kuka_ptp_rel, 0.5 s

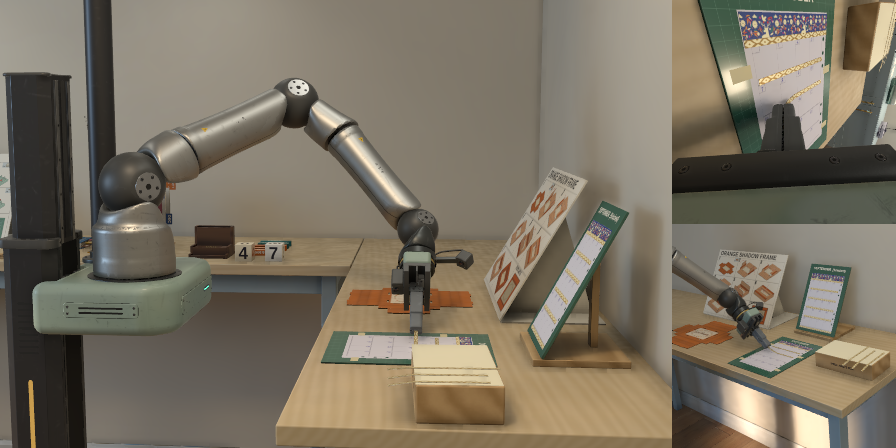R joints -48 63 -47 101 -10 43 24, 542 -44 826, -1 -77 -64, 0 -64 77, 0. Torso joints 510. Camera 545 -1537 1178, -9 99 -12, 100 9 0

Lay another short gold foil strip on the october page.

PTP_REL {A1 -0.02, A2 0.03, A3 0.01, A4 -0.05, A5 0.01, A6 0.07, A7 0.04}
GRIP(15.0)
